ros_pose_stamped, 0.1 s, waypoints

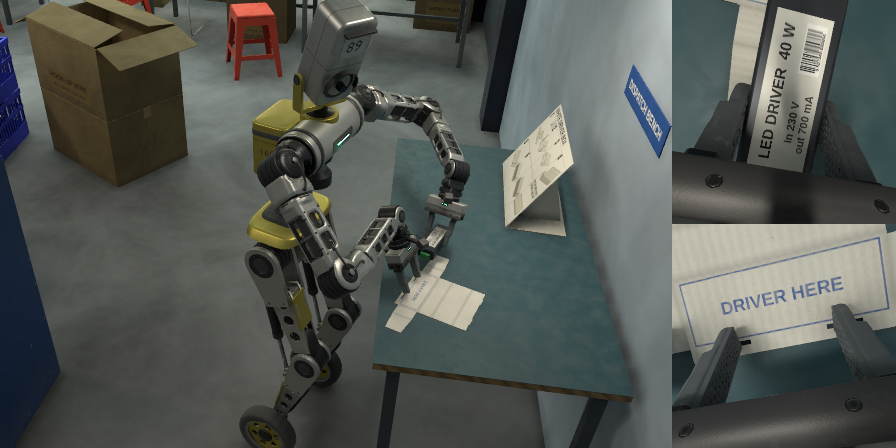R 358 -20 25, 39 -1 -92, -4 -100 0, 70. L 367 153 68, -2 -46 -89, -100 5 0, 50. Base. Camera 756 -1457 1257, -33 74 -58, 90 44 5
right_pose: {position: {x: 0.3582, y: -0.0198, z: 0.0253}, orientation: {x: 0.980, y: -0.019, z: 0.200, w: 0.002}}
right_gripper: {position: 0.0700}
left_pose: {position: {x: 0.3675, y: 0.1528, z: 0.0678}, orientation: {x: 0.669, y: -0.704, z: 0.165, w: 0.172}}
left_gripper: {position: 0.0498}
base: {forward: 0.0000, left: 0.0000, turn_left: 0.000}

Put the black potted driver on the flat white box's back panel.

right_pose: {position: {x: 0.3630, y: -0.0448, z: 0.0396}, orientation: {x: 0.975, y: 0.118, z: 0.188, w: -0.016}}
left_pose: {position: {x: 0.3721, y: 0.1173, z: 0.0646}, orientation: {x: 0.683, y: -0.689, z: 0.169, w: 0.173}}
left_gripper: {position: 0.0397}
base: {forward: 0.0004, left: 0.0000, turn_left: 0.001}
